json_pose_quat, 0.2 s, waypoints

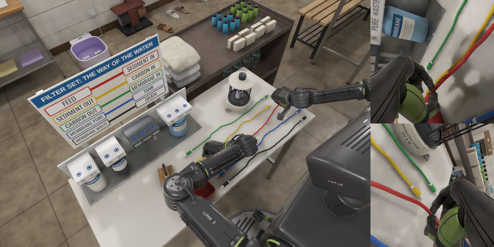R 341 -489 42, -6 -42 -90, 98 -17 1, 0, tips 17 35 107, 19 50 108, 7 44 63, -10 41 57, -21 41 51. L 415 -26 42, 9 48 -87, -99 16 -1, 0, tips 18 -35 107, 19 -50 108, 7 -44 63, -10 -41 57, -21 -41 51. Base. Camera 147 321 947, 43 -39 -82, -74 -67 -7
{"right": {"position": [0.341, -0.489, 0.042], "rotation": [0.145, 0.748, 0.626, -0.165], "gripper": 0.000, "thumb": [0.017, 0.035, 0.107], "index": [0.019, 0.050, 0.108], "middle": [0.007, 0.044, 0.063], "ring": [-0.010, 0.041, 0.057], "little": [-0.021, 0.041, 0.051]}, "left": {"position": [0.415, -0.026, 0.042], "rotation": [0.195, -0.628, 0.736, 0.161], "gripper": 0.000, "thumb": [0.018, -0.035, 0.107], "index": [0.019, -0.050, 0.108], "middle": [0.007, -0.044, 0.063], "ring": [-0.010, -0.041, 0.057], "little": [-0.021, -0.041, 0.051]}, "base": [0.000, 0.000, 0.000]}

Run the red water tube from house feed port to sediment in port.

{"right": {"position": [0.368, -0.384, 0.092], "rotation": [0.070, 0.773, 0.628, -0.060], "gripper": 0.001, "thumb": [0.019, 0.048, 0.100], "index": [0.022, 0.038, 0.100], "ring": [-0.010, 0.043, 0.056]}, "left": {"position": [0.439, 0.037, 0.122], "rotation": [0.155, -0.690, 0.703, 0.076], "gripper": 0.001, "thumb": [0.020, -0.051, 0.098], "index": [0.023, -0.035, 0.097], "middle": [0.007, -0.045, 0.062], "ring": [-0.010, -0.043, 0.055]}, "base": [0.000, 0.001, 0.000]}
